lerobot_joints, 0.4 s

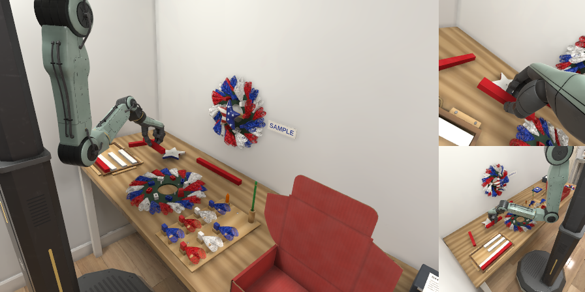R joints -32 -11 118 -23 -73 37, 471 172 916, 7 2 -100, 100 -7 7, 19, tips 20 37 148, 31 75 150, 9 75 150, -14 52 67. Torso joints 764. Camera -251 -872 1479, 70 59 -41, 66 -75 6
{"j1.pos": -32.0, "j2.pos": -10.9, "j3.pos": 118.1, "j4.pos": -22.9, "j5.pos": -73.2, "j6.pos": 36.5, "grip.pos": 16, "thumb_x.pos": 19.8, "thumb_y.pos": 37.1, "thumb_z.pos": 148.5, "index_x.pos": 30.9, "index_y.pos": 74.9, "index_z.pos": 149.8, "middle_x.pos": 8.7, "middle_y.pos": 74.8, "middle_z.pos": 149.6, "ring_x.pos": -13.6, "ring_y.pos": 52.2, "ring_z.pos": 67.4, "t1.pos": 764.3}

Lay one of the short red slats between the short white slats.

{"j1.pos": -51.1, "j2.pos": -9.5, "j3.pos": 114.7, "j4.pos": -31.4, "j5.pos": -81.9, "j6.pos": 53.5, "grip.pos": 3, "thumb_x.pos": 21.5, "thumb_y.pos": 54.7, "thumb_z.pos": 143.2, "index_x.pos": 29.5, "index_y.pos": 65.5, "index_z.pos": 146.9, "middle_x.pos": 8.0, "middle_y.pos": 65.7, "middle_z.pos": 145.9, "ring_x.pos": -13.5, "ring_y.pos": 52.3, "ring_z.pos": 67.5, "t1.pos": 764.3}
